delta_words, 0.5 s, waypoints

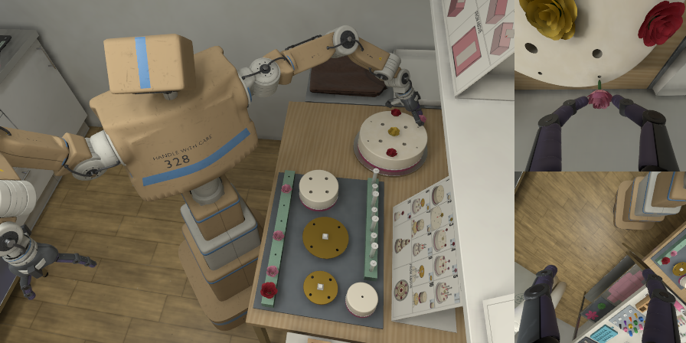R -555 835 329, 0 100 0, 88 0 48, 126, tips 0 -74 146, 0 74 147. L 512 1174 1055, 52 85 -6, 13 -1 99, 35, tips 0 26 146, 0 -26 146. Base. Camera 1322, -9 81 58, 99 11 0

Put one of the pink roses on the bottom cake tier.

R right 0 tipaway 0 L down 24 near 1 tipaway 0 close 15t500488497i500517495 B500500500
